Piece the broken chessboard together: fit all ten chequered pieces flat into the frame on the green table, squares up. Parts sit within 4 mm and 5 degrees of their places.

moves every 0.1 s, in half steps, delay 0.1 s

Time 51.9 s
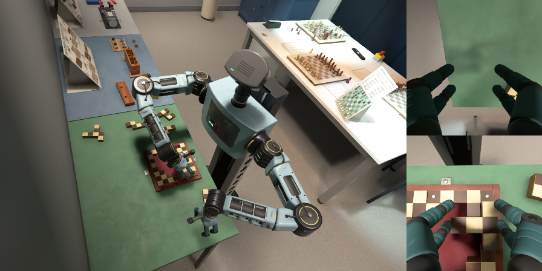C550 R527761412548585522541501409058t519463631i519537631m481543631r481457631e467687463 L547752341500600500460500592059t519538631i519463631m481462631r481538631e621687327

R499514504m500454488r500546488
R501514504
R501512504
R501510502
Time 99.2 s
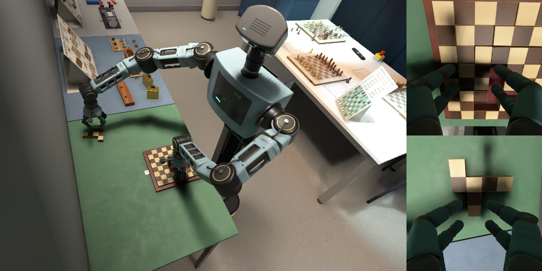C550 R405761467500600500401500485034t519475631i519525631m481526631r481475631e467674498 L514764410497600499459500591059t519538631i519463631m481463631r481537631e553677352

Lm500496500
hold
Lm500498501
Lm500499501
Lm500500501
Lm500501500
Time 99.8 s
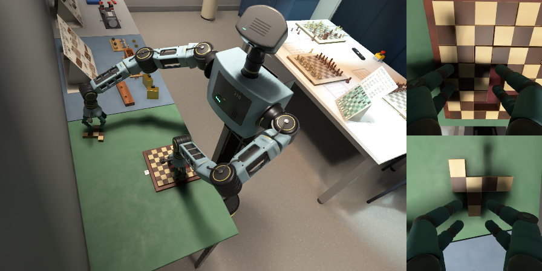C550 R405761467500600500401500485034t519475631i519525631m481526631r481475631e467674498 L514764410497600499459500591060t519538631i519462631m481459631r481538631e553677352

R504500499 L502498499
R502514499 L502490499m500502500
R502528499 L502480499499500502500
R502538501 L502470501m500502500
R504538501 L505466495
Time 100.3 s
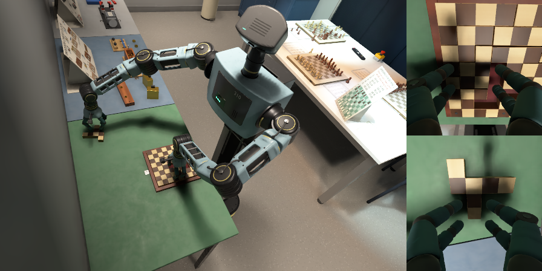C550 R404765467500600500401500485034t519475631i519525631m481526631r481475631e468676495 L514762410496600499459500591060t519538631i519462631m481461631r481538631e553676351

R506528502 L517466476
R504516501t500506500i500495500m500495500r500505500 L533468447501500498500
R504506499499500502500t500512500i500489500m500489500r500511500 L553472411e559458427
R504502499m500489500r500511500 L571474385501500496500
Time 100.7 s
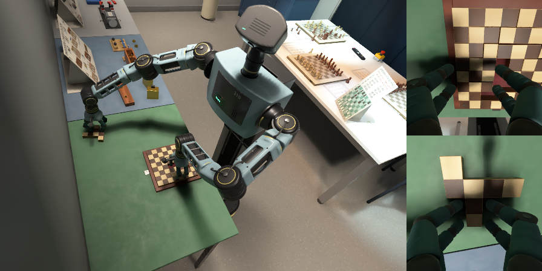C550 R404769467500600500401500485026t519480631i519522631m481522631r481478631e468679491 L518756403496600499460500591060t519538631i519462631m481462631r481538631e558671344

R504500499t500505500i500494500m500496500r500505500 L580476366501500496500
Rt500502499i500498499m500498499 L585478362502500494500
Rt500506497i500493497m500492497r500506497 L584482359
Rt500508497i500489496m500489496r500509496 L582488365
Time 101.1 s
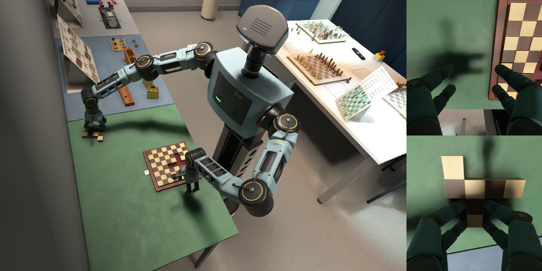C550 R405769467500600500401500485022t519482631i519520631m481520631r481482631e469679491 L531752380498600500460499591060t519538631i519462631m481462631r481538631e578663329

L567494392499500496500
Rt500507498 L548500424
R504490501 L528502458
R502480501i500490497
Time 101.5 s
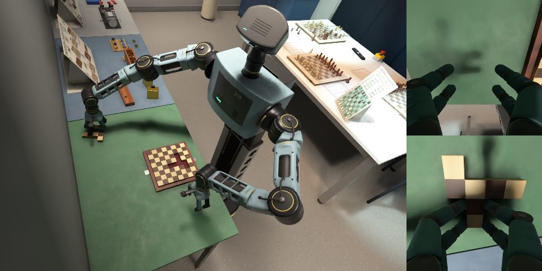C550 R405769467500600500401500485021t519483631i519520631m481519631r481482631e468679491 L540752365499600500460500592060t519538631i519462631m481462631r481538631e593659325

R502462501
R506448500
R529450493500498500500e494462559
R558460485500496500500
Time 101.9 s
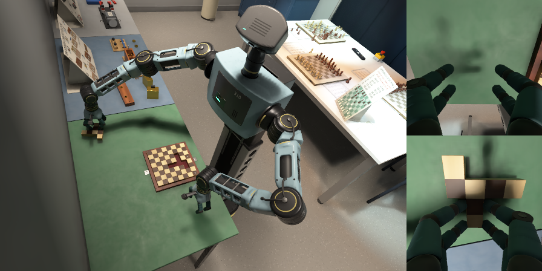C550 R405762466499600500401499484021t519483631i519520631m481519631r481482630e467674498 L540752365500600500460500591060t519538631i519462631m481462631r481538631e594659325

R599474473500494500500 L502500501
R628480462499492498500 Le492494500
R646486457499490498500
R651488454499490498500
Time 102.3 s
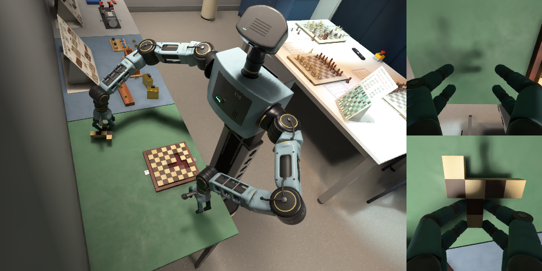C550 R423759461499600500402499480021t519483631i519520631m481519631r481482630e469669512 L540752365500600500460500591060t519538631i519462631m481462631r481538631e593658325

R653492455499490498500
R654492453499490498500
R654494453499490498500e504496509
R654496453501490498500e501504498
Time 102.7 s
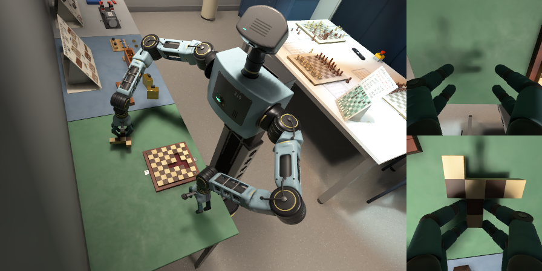C550 R448758453499600500403499475021t519483631i519520631m481519631r481482630e471668518 L540752365500600500460500591060t519538631i519462631m481462631r481538631e593658325

R653498455501490498500
R653498455501490498500
R653498455499490498500
R651500454499490498500
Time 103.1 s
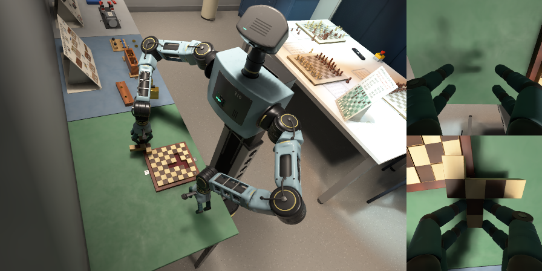C550 R473757445499600500405499469021t519483631i519520631m481519631r481482630e471671515 L540752365500600500460500591060t519538631i519462631m481462631r481538631e593658325

R651502454499490498500
R651504454501490498500e497550429
R651506454501490498500e502556418
R646508457499490498500e509560413
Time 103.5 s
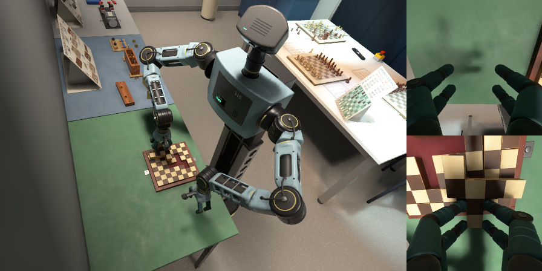C550 R502759437499600501407500463021t519483631i519520631m481519631r481482630e471679504 L540752364500600500460500591060t519538631i519462631m481462631r481538631e593658325

R617510466
R583510477498496499500
R545506487
hold
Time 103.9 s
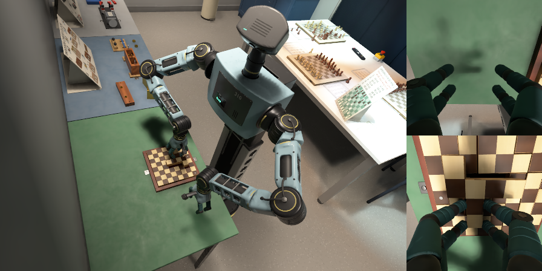C550 R515760432499600500408499461021t519483631i519520631m481519631r481482630e473687494 L540752364500600500460500592060t519538631i519462631m481462631r481538631e593658325

hold
R501500502
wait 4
R499502504
hold
